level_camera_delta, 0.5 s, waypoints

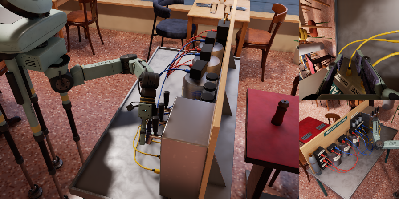R -27 783 734, -10 78 -62, 18 63 75, 36. Base. Camera 922, 0 62 79, 100 0 0

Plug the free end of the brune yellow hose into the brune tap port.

R448455520537500492542 B500500500
